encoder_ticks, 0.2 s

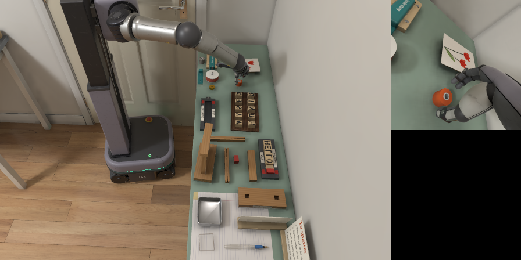R joints 105 33 30 77 -3 -21 -77, 569 -150 40, -1 0 -100, 61 79 -1, 49, tips 13 8 105, 20 69 105, 5 70 105, -8 34 55. Torso joints 802. Base. Camera 234 -1249 1075, 7 61 -79, 99 -11 0
3240,2422,2387,2925,2019,1810,1171,49,13,8,105,20,69,105,5,70,105,-8,34,55,802,0,0,2048

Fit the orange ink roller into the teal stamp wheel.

3236,2422,2389,2923,2019,1812,1169,46,13,10,105,20,67,105,5,67,105,-8,34,55,802,0,0,2048
